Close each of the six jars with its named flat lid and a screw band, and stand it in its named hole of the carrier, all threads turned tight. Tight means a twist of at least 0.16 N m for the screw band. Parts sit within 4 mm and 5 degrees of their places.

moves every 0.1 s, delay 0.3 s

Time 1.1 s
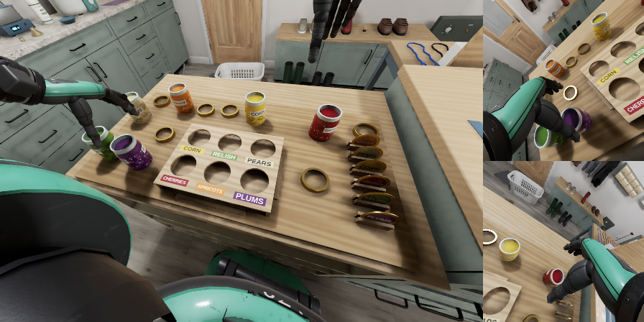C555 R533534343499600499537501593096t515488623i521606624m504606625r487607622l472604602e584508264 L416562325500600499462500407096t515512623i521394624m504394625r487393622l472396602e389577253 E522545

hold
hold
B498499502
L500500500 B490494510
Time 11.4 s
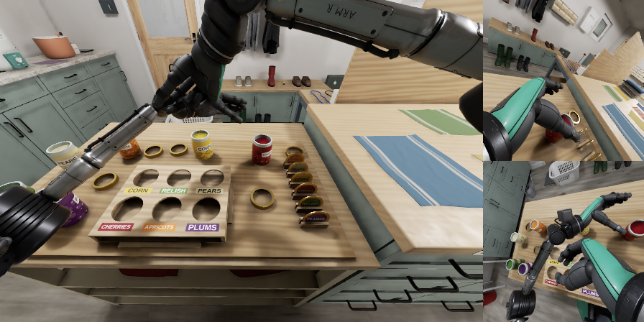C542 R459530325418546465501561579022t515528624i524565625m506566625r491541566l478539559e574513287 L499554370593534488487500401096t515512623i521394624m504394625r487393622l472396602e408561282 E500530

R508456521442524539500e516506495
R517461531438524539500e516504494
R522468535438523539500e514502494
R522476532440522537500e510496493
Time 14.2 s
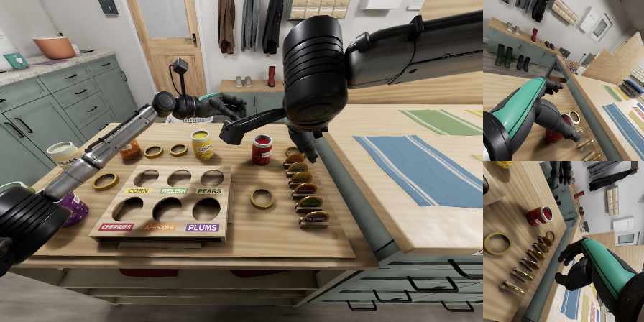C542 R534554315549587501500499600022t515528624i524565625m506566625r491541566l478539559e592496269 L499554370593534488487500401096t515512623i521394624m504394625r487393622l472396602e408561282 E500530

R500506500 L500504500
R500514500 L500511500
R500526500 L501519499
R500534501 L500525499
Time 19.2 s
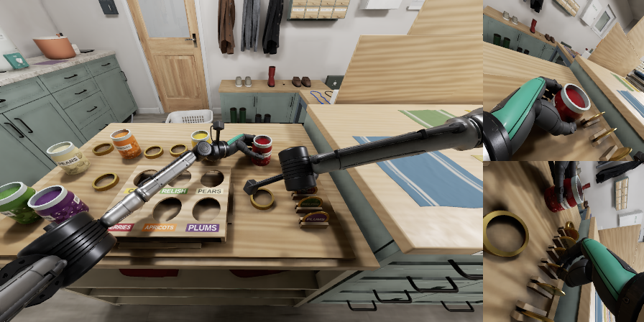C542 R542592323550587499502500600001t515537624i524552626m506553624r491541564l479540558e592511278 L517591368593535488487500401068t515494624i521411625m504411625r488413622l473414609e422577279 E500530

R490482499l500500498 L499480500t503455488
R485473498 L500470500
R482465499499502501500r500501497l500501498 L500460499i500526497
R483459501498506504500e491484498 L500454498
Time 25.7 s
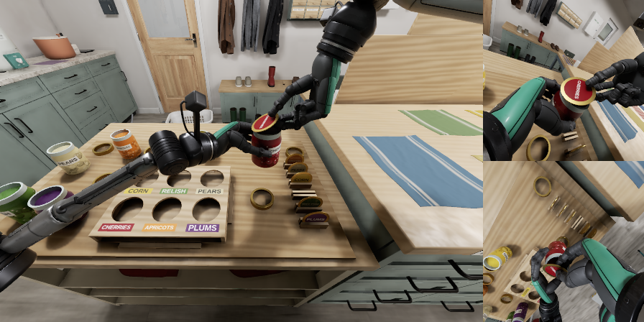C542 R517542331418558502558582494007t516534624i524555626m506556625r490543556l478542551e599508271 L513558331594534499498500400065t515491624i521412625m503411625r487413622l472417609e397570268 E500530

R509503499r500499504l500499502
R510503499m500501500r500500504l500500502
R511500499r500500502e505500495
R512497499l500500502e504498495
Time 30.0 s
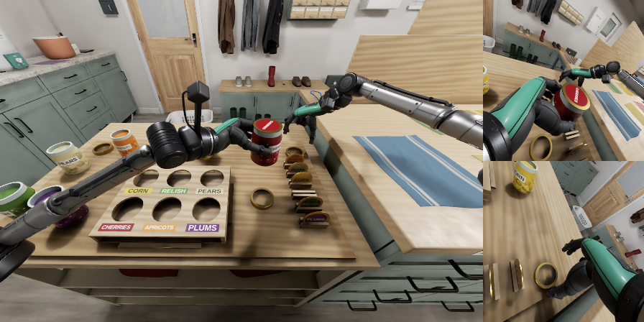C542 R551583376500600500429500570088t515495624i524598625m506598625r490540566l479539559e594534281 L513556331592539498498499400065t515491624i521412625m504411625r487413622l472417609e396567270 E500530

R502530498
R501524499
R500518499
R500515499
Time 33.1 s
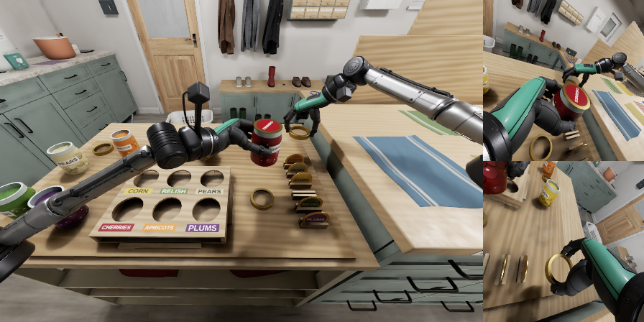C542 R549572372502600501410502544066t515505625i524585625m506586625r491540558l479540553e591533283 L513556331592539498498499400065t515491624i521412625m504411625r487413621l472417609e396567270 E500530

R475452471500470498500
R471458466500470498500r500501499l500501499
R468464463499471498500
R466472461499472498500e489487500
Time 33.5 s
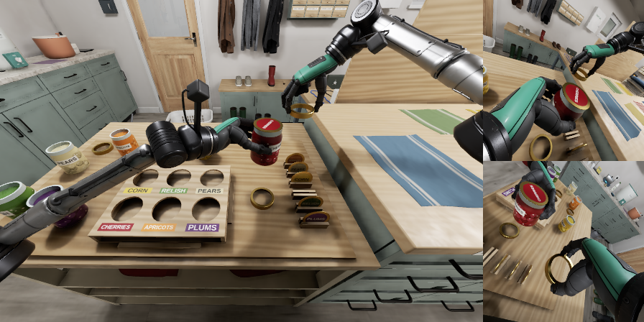C542 R542549364504600502400504503066t515505625i524585625m506586625r490541557l479541552e581522287 L513556331592539498498499400065t515491624i521412625m504411625r487413621l472417609e396567270 E500530

R466481460499473498500e494491499
R467492461499475498500e496497501
R469501463499476498500e497502501
R472506467499479499500
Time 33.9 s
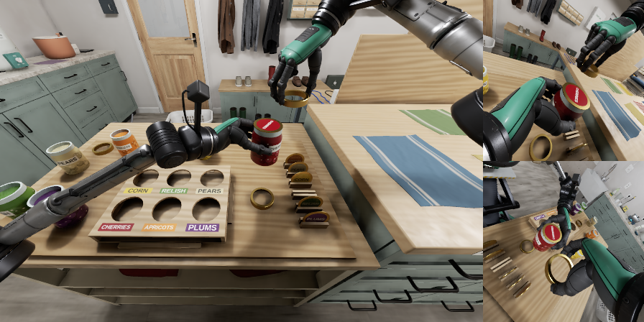C542 R529536350506600505407507463066t515505625i524585625m506586625r490542556l478542551e575516288 L513556331592539498498499400065t515491624i521412625m504411625r487413621l472417609e396567270 E500530

R475508470500482499500
R481509477499486499500
R487506484499491500500
R493503492499495500500
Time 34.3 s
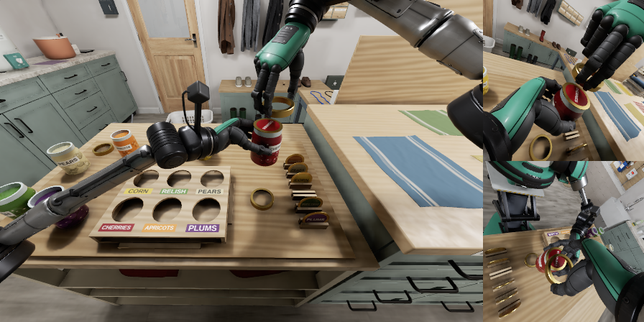C542 R517536336506600506424509435066t515505625i524585625m506586625r490542556l478542551e574516288 L513556331592539498498499400065t515491624i521412625m504411625r487413621l472417609e396567270 E500530

hold
R500499499500500500500
hold
hold
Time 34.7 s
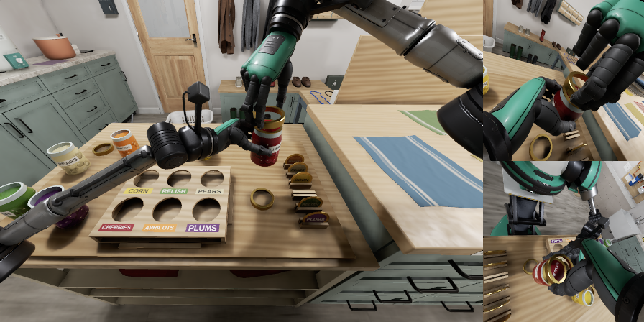C542 R512539330506600506433509427066t515505625i524585625m506586625r490542556l478542551e573518289 L513556331592539498498499400065t515491624i521412625m504411625r487413621l472417609e396567270 E500530

R499502498503500498500
R498504496505500496500
R498507496505500496500
R500508498504500498500
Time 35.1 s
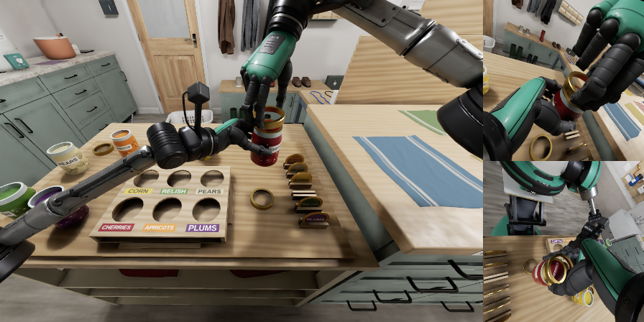C542 R512539330506600507432509427066t515505625i524585625m506586625r490542556l478542551e573518289 L513556331592539498498499400065t515491624i521412625m504411625r487413621l472417609e396567270 E500530

R503507502
R505503505500501500500
R504502504497501503500
R503502503494500505500
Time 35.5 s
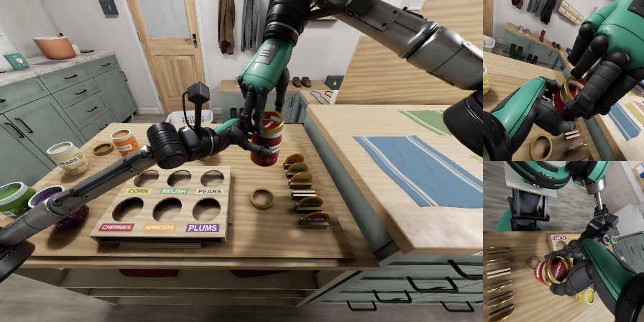C542 R512542330511599513433517428066t515505625i524585625m506586625r490542556l478542551e575518289 L513556331592539498498499400065t515491624i521412625m504411625r487413621l472417609e396567270 E500530

R503502502493500507500
R502502502493500507500
R501504500494500505500
R499504498496501503500
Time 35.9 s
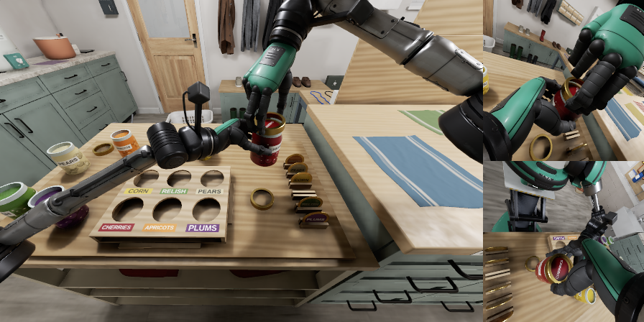C542 R513543331506600508432510427065t515506625i524586625m506587625r490542556l478542551e575520289 L513557331592539498498499400065t516491624i521412625m504411625r487413621l472417609e396567271 E500530

R499503498499508501500e510501497
R499501499500517501500
R500500500500530500500
R501500500500541500500e538499482
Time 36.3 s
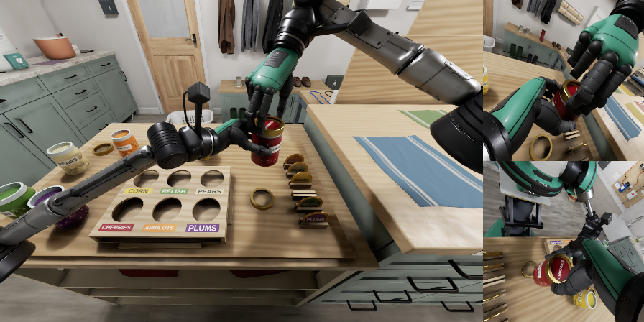C542 R513544331499600500430499428065t515506625i524586625m506587625r490542556l478542551e575523290 L513557331592539498498499400065t515491624i521412625m504411625r487413621l472417609e397567270 E500530

R501500500500548501500
R501500500500552501500
R500500500500553501500
R500499501501553500500e527487476
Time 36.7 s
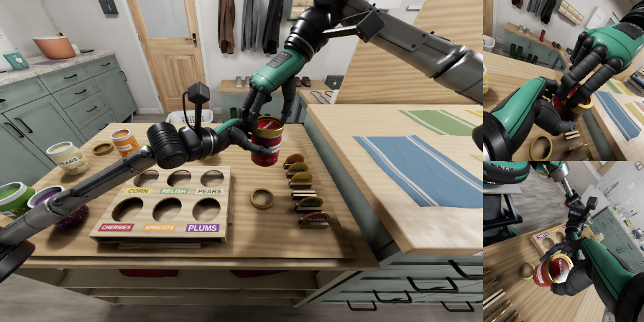C542 R513545331500600500406500467065t515506625i524586625m506587625r490542556l478542551e585523285 L513557331592539498498499400065t514491624i521412625m504411625r487413621l472417609e396567270 E500530

R500499500501552500500
R500499500500552501500e510479484
R499500500500552501500t499515499r500501500
R499499500500552501500
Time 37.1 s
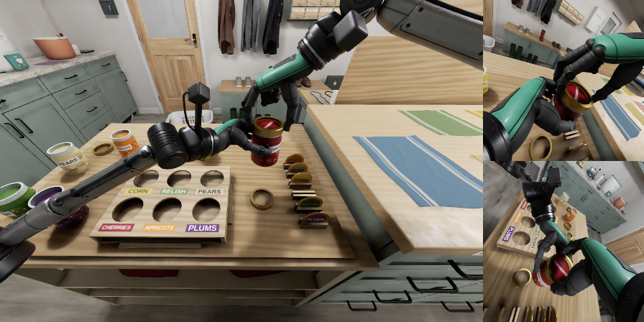C542 R513545331500600500408500540066t516506625i524586625m506587625r490542556l478542551e599520275 L513557331592539498498499400065t515491624i521411625m503411625r487413621l472417609e396567270 E500530

R499499500500552501500e483474503
R499499500500553501500
R499499500500553501500
R500499500500552501500e461477514
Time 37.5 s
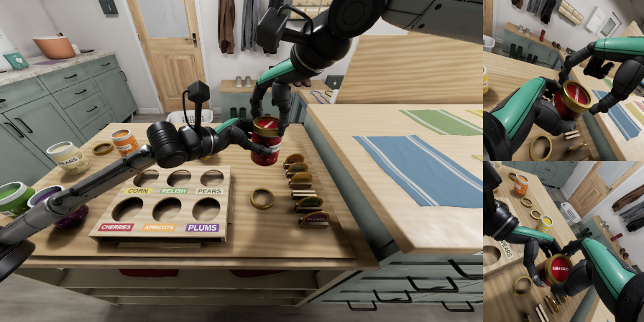C542 R513545331500600500459500591066t514505624i524585626m506586625r490543556l478542551e600511271 L513556331592539498498499400065t515491624i521412625m503411625r487413621l472417609e396567271 E500530

R500500500500552500500t502517499
R500500499500552500500e454481512
R499501499499552500500e449474504
R499500499499552500500e445465493
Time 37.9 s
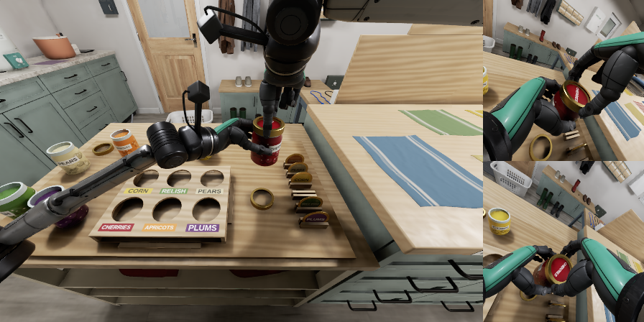C542 R513545332499600501532500595066t514505624i524585626m506586625r490543556l478542551e588502276 L513556331592539498498499400065t515491624i521412625m504411625r487413621l472417609e396567271 E500530

R500498499500553501500e445471491
R500498498501552501500
R500499499500550501500e464507508
R501500500499546501500e468508508
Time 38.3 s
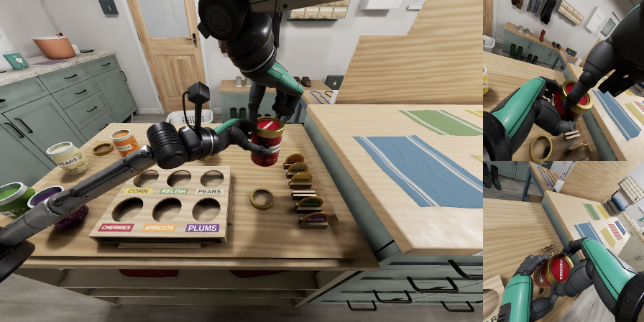C542 R513545332500600500588500547065t514505624i524585626m506586625r490543556l478542551e568491278 L513556331592539498498499400065t515491624i521412625m504411625r487413621l472417609e396567270 E500530

R500500499500536501500e473501501
R499499498500525500500t503516499e479498497
R499498498500513500500
hold
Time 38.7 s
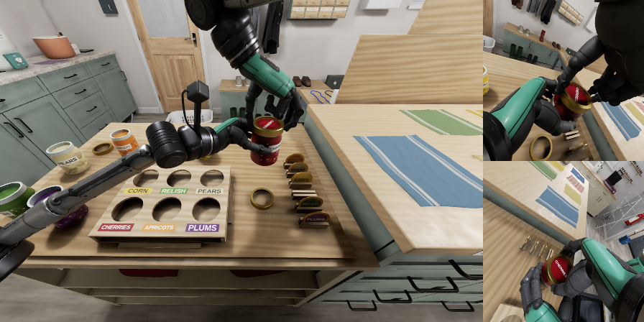C542 R514545332500600500598500480065t514505624i524585626m506586625r490543556l478542551e551490279 L512556331592539498498499400065t515491624i521412625m504411625r487413621l472417609e396567270 E500530

hold
hold
R500499500500501501500t500512500i499493500m500495500
Rt500504500i500498500m500498500
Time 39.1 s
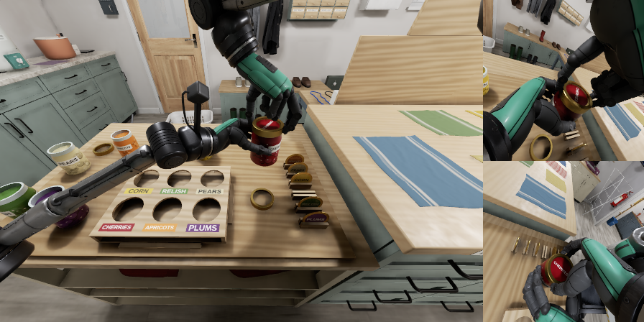C542 R514545331500600500593500464065t516506624i524585626m506586625r490543556l478542551e546490279 L512556331592539498498499400065t515491624i521412625m504411625r487413621l472417609e396567270 E500530

Rt500499500i500501500m500501500
R500499499500499500500t500499500i500501500m500501500e498497497
R500500499501491500500t500498500i500502500m500502500
R499500499501480500500t500498500i500502500m500502500
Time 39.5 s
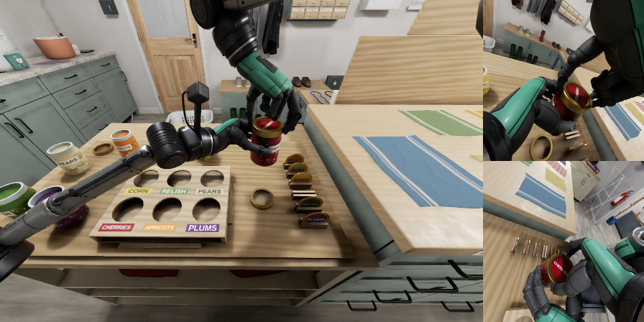C542 R514545332500600500593500463067t515505624i524586626m506587625r490543556l478542551e546490279 L512556331592539498498499400065t515491624i521412625m504411625r487413621l472417609e396567270 E500530

R499500500500465500500t500495500i500505500m500505500r500499501l500499501
R500500500500453499500t500494500i500507500m500506500r500497503l500500503e525483486
R500500499501446499500t500496500r500498506l500499504e538489489
R499499499501445499500r500499504l501498506
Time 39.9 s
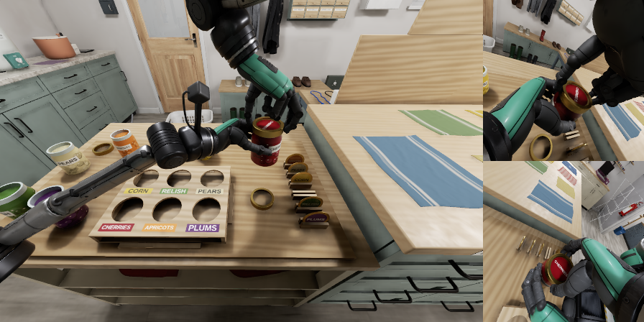C542 R513545332500600500598500482072t516503624i524589626m506589625r490543556l478542551e547487277 L513556331592539498498499400065t515491624i521412625m504411625r487413621l472417609e396567270 E500530

R499500499501445500500r500500503
R500500499500445500500r500500502l500499502
R500500499500444499500r500500502l500500502e553508488
R501500499501444499500r500500502
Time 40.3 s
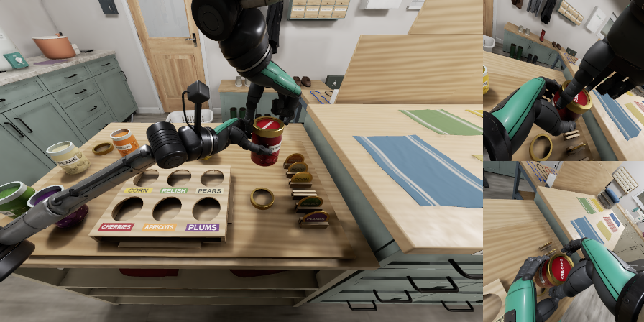C542 R513545332500600501583500555082t516498624i524595626m506595625r490540561l479540556e561483273 L513556331592539498498499400065t515491624i521412625m504411625r487413621l472417609e396567270 E500530

R501499499501445499500r500500502
R501501499500445499500r500500502e546529492
R501500500500445500500r500500502l500499501
R501501500500445500500
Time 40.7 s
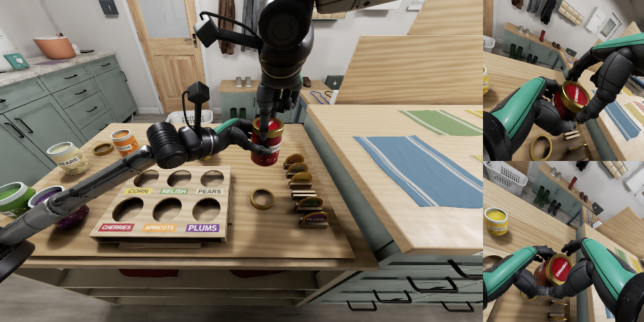C542 R513546332500600501518499598082t516498624i524595626m506595625r490540564l478540559e582487268 L513556331592539498498499400065t515491624i521412625m504411625r487413621l472417609e396567271 E500530

R502500500500446500500
R502501500500447500500
R501501500499447500500
R501502500499445499500
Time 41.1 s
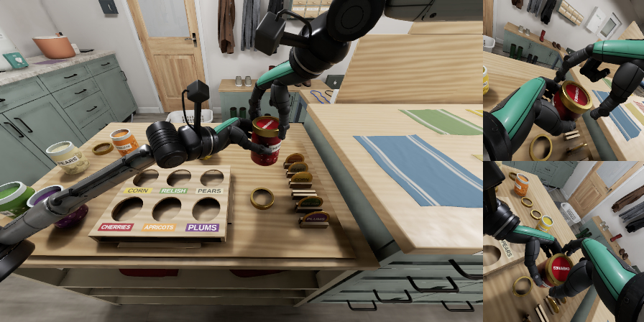C542 R513546331500600501443499582082t516498624i524595626m506595625r490540566l478539560e598499266 L513556331592539498498499400065t515491624i521412625m504411625r487413621l472417609e396567270 E500530

R500501500499444499500
R500501499500444499500
R499500499500444500500e462509528
R499500499500446499500
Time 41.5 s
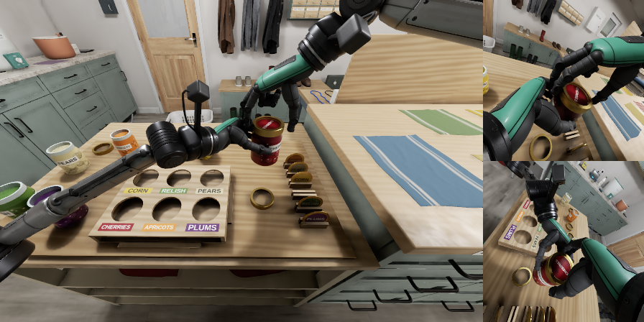C542 R513546331500600501402500519082t516498624i524595626m506595625r490540566l478539560e599512272 L513556331592539498498499400065t515491624i521412625m504411625r487413621l472417609e396567270 E500530

R499500499499456499500
R499501498499468499500
R500500499500482499500
hold
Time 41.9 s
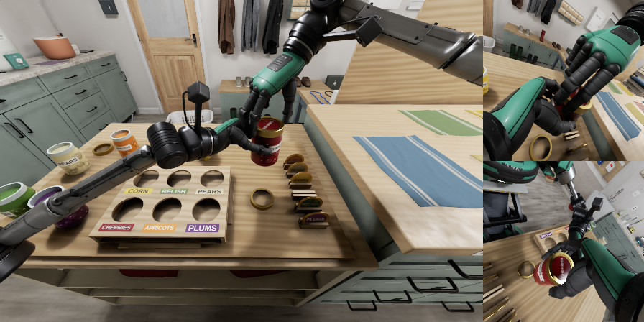C542 R513546331499600501417500445082t516498624i524595626m506595625r490540566l478539560e585517284 L513556331592539498498499400065t515491624i521412625m504411625r487413621l472417609e396567270 E500530

hold
hold
R500499499499501499500t499504500i499499500m500498500
R499499500499501498500t499507500i499496500m500495500
